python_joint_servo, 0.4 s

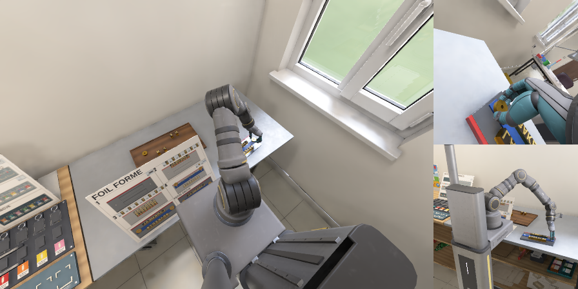R joints 19 57 -29 94 -10 52 126, 287 -340 40, 1 -1 -100, -93 -37 -1, 20, tips 13 22 105, 20 54 105, 5 55 105. Torso joints 588. Base. Head -34 58. Camera -3 119 766, 44 -30 -84, -57 -82 0
arm.servo_j([0.335, 0.988, -0.503, 1.635, -0.181, 0.914, 2.206])
arm.gripper.move(0.020)
arm.move_thumb(0.013, 0.022, 0.105)
arm.move_index(0.020, 0.054, 0.105)
arm.move_middle(0.005, 0.055, 0.105)
torso.move(0.588)
base.move(0.000, 0.000, 0.000)
head.move(-0.602, 1.005)

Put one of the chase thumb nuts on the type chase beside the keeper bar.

arm.servo_j([0.382, 1.045, -0.497, 1.519, -0.085, 1.059, 2.285])
arm.gripper.move(0.005)
arm.move_thumb(0.014, 0.034, 0.102)
arm.move_index(0.020, 0.050, 0.104)
arm.move_middle(0.004, 0.049, 0.104)
